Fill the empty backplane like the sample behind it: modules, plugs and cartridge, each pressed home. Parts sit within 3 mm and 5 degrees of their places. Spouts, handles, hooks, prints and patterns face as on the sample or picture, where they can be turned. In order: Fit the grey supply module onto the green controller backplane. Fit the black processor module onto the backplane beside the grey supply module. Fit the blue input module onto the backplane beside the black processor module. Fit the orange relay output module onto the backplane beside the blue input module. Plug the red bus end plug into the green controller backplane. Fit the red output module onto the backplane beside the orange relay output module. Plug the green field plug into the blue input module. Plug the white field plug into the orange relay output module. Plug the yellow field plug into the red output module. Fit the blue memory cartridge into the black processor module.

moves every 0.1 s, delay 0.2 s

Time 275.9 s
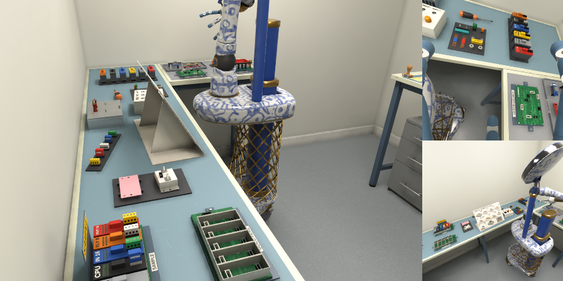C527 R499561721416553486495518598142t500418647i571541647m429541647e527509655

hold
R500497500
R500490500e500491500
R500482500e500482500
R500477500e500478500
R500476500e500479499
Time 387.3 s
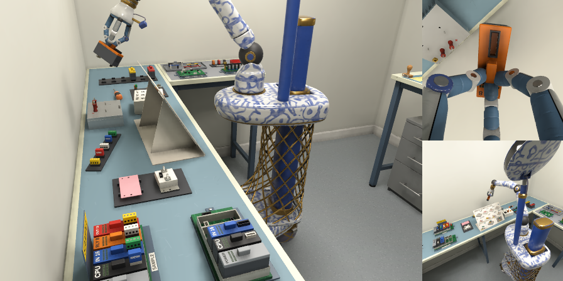C527 R407555555452585477436449443004t500485645i508505643m494501643e500508622

B504555517
B504556517
Ri483475479m513485488 B504555516
B505554516
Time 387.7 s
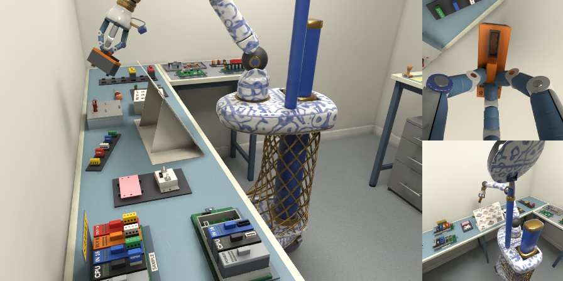C527 R413555523454585474439449439004t500485645i508505643m494501643e502508594

B505552516
B504549515
B503547514
Rm513487489 B503544513
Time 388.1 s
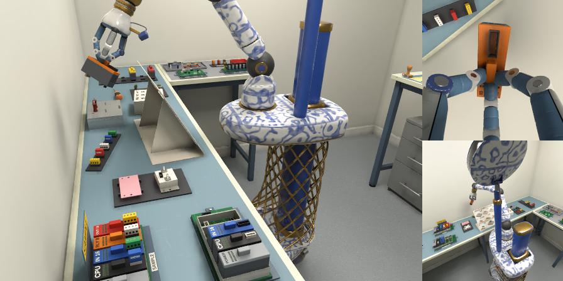C527 R419555492455585472442449436005t500485645i508505643m494501643e504508568

B503540512
B503536511
B503531510
B502527508
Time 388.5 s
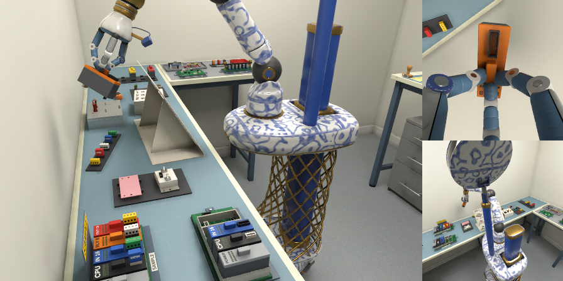C527 R426555467456585470445449434005t500485645i508505644m494501643e508508546

B502521506
B502516505
B501510503
B500505501
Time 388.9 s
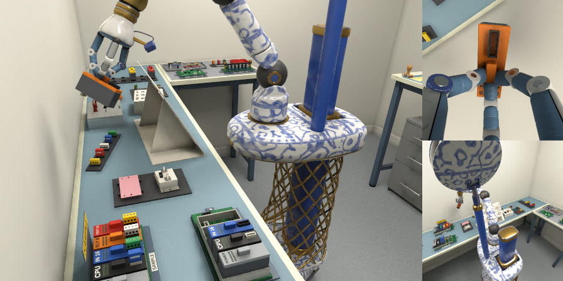C527 R430555451457585469447449433005t500485645i508505644m494501643e510508532

hold
hold
Rt500530479m512487490
hold
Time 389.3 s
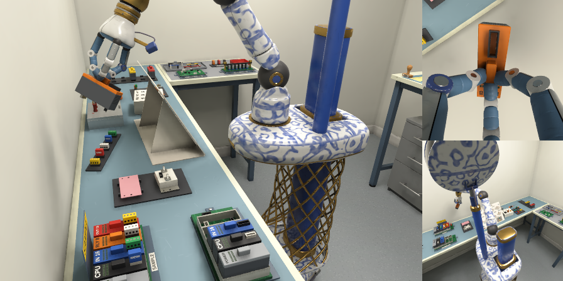C527 R431555448457585469447449432005t500485645i508505644m494501643e511508529

hold
R507500496502499499500
R516502490504497498500
R527504482506495497500
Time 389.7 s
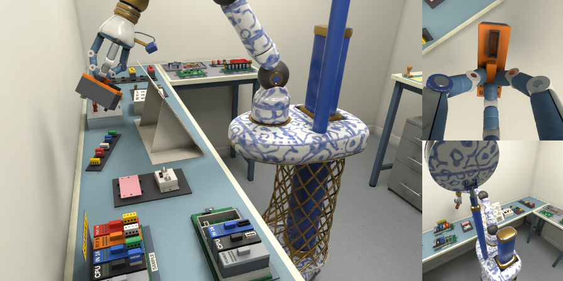C527 R431555448457585469447449432005t500485645i508505644m494501644e511508529

R536507476508493495500
R544510471510491494500
R547512469511490493500
R549513468511489492500
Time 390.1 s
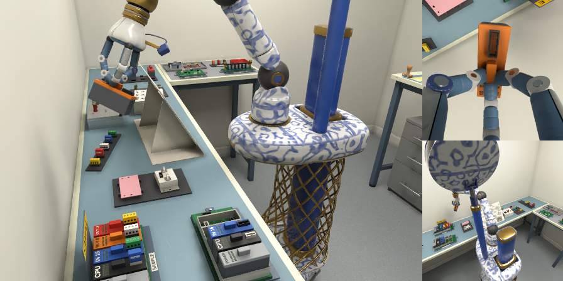C527 R442557441463589474450457424005t500485645i508505644m494501644e512508524

R549516468510489492500
R548518468509489492500
R547520469509490492500
R546524469509490492500
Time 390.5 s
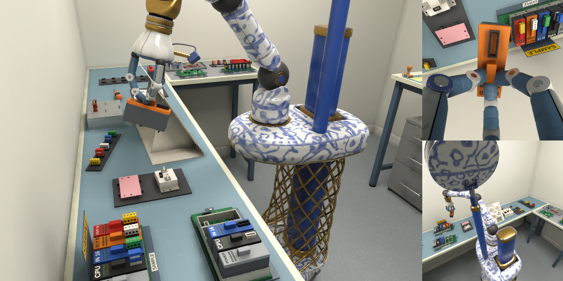C527 R464564427477596484460476412005t500485645i508505644m494501644e511512511

R545527470508490492500e499525464
R542530472507490491500
R539535474506490491500t500530478i482475478m512488490
R535542476505492493500
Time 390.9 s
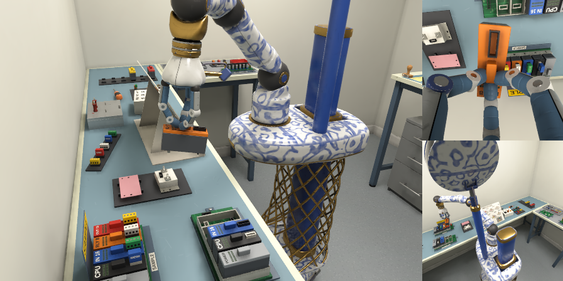C527 R485574413490599495472493404005t500485645i508505644m494501644e511522495

R530545481504493494500
R521544487503495496500
R512541492501497497500
R505531496
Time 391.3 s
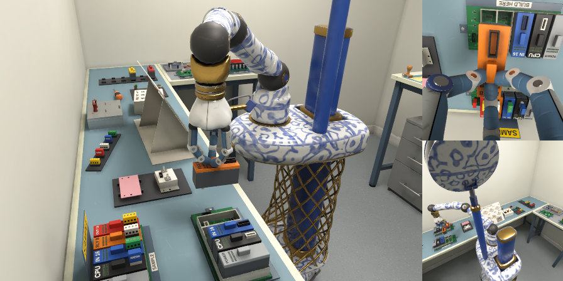C527 R501592403502600503485504401005t500485645i508505644m494501644e513533481

R501519499
R501508500500500500500
R500501501
R500499501
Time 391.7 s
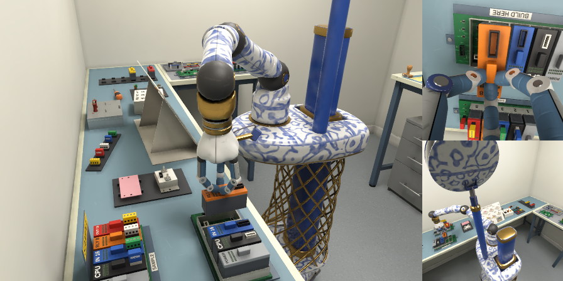C527 R504607401504600505488505401004t500485645i508505644m494501644e512538479

hold
Ri482474478m512489491
hold
hold
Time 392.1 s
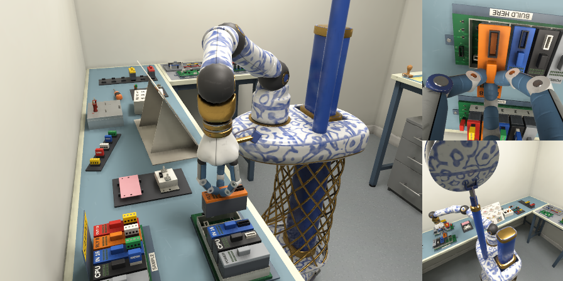C527 R505608401504600505488505401004t500485645i508505644m494501644e512539479

R500498501
hold
hold
hold
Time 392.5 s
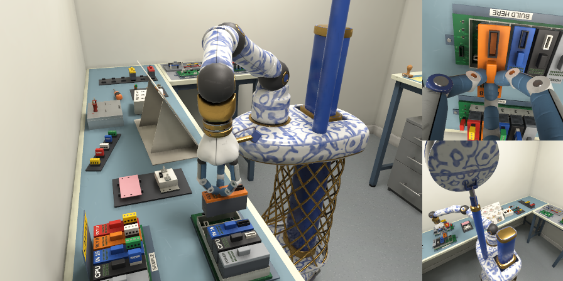C527 R505607401504600505488505401004t500485645i508505644m494501644e512538479

R501501497498501501500
R503504495496502502500
R502513496496502502500
R501522498
R500523499e493509500
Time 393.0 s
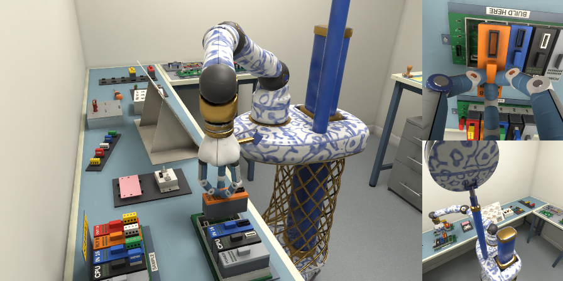C527 R505608400502600502486502401004t500485645i508505644m494501644e512537479

R500517500
R500509501
hold
hold
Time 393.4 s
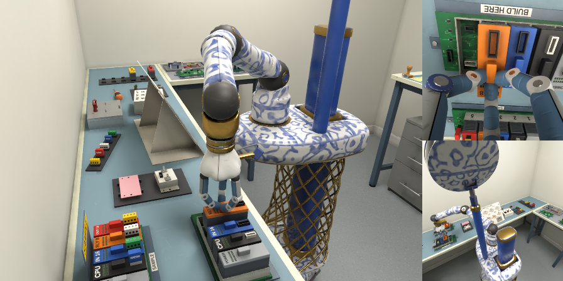C527 R505617399502600500485501401004t500485645i508505644m494501644e509540479

hold
R499500500500500499500
R498502500500500498500
R498504500
R499506500500500499500
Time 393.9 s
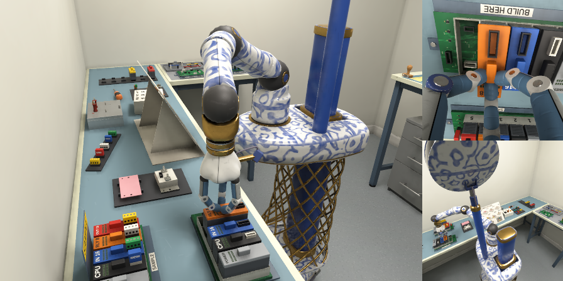C527 R505618399502600500485501401004t500485645i508505644m494501644e509541479

R500507500
R500508500
R500510500
R500513500
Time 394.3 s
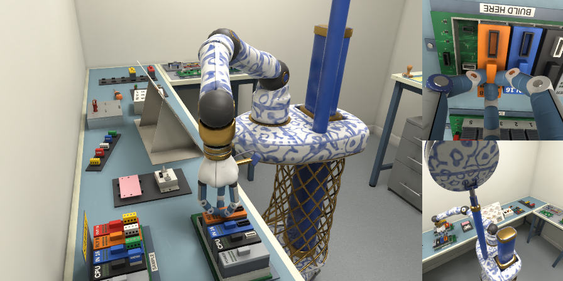C527 R505621399504600500485501401004t500485645i508505644m494501644e508542479

R500515500
R500518500t500525485i473484477m527486475
hold
hold
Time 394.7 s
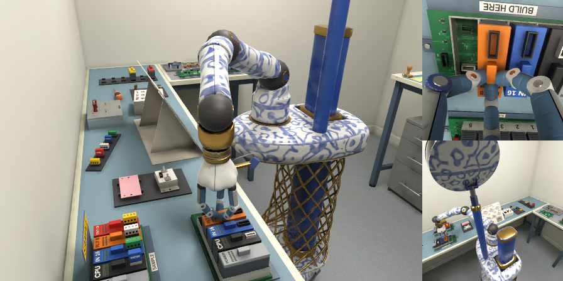C527 R505624399504600500485501401004t500486644i508505643m494501644e508544478

R500509499
R500504499
R500500499
R500497499
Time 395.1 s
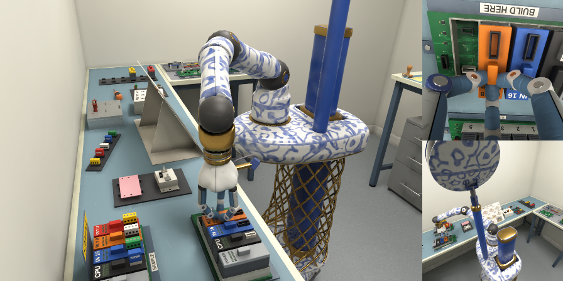C527 R505624399504600500485501401004t500487643i507507643m495503643e508544478

R500497499
hold
hold
Rt500514493i486490490m514492489
Rt500499500i499500500m501500500
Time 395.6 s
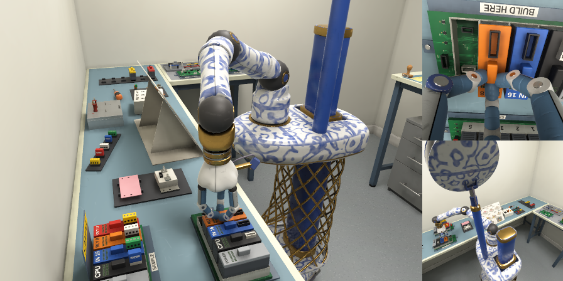C527 R505623399504600501485501401003t500486644i506507643m495502643e508543478

Ri501500500m499500500
Rt500499500i501500500m499501500
Rt500499499i502500499m499501499
Rt500499499i502501499m498501499
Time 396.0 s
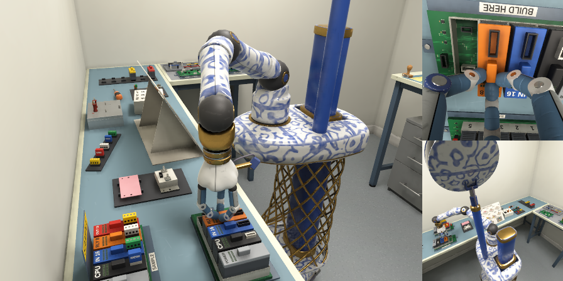C527 R505623399504600500485501401008t500483645i508508644m493503644e508543478

Rt500493500i509504501m490506501
Rt500491501i510503502m489507502
Rt500494502i509502503m490507503
Rt500499501
R500496501i503501501
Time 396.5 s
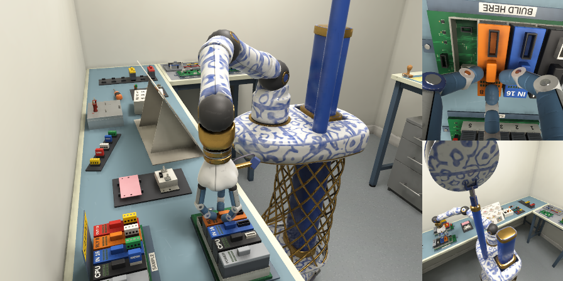C527 R505623399504600500485501401023t500477645i515511644m485507644e508543478

R500489501i503501501m498501501
R500485500
R500485500
R500488500
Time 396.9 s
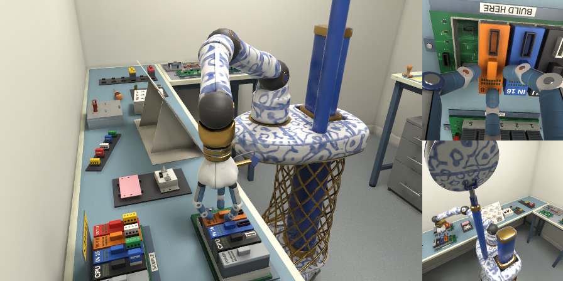C527 R505621399504600500485501401031t500476646i520512646m480511646e508542479

hold
hold
hold
hold
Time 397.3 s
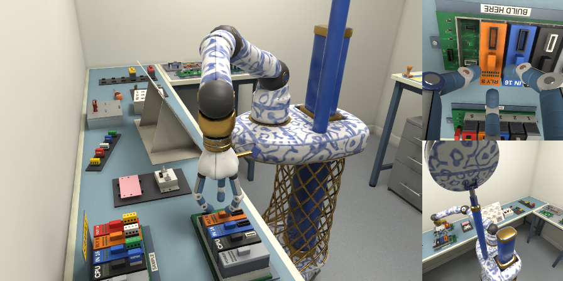C527 R505616399504600500485501401032t500476646i521512647m479512647e509540479

hold
Re505496499
Re513490497
R501499500e517488496
Re518489495
